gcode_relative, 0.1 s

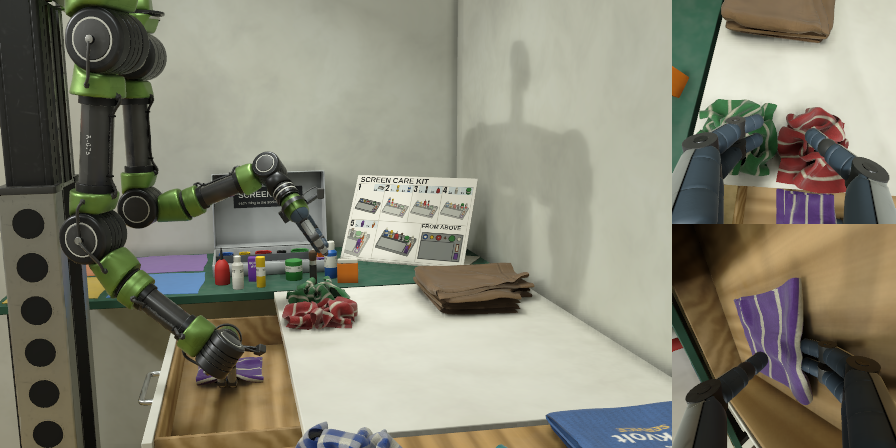R 275 -78 726, 3 70 -71, -10 -71 -70, 34, tips 0 -26 145, 12 25 146, -12 25 146. L 512 91 963, 53 0 -85, 0 -100 0, 45, tips 0 32 145, 12 -30 147, -12 -30 147. Base. Camera 307 -1677 1326, 13 98 -17, 99 -14 -2

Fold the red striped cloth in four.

T1 G91 G1 X0.2 Y-1.4 Z0.8 A0.0 B0.0 C0.0 S34.1
T2 G91 G1 X0.0 Y0.0 Z0.0 A0.0 B0.0 C0.0 S45.2
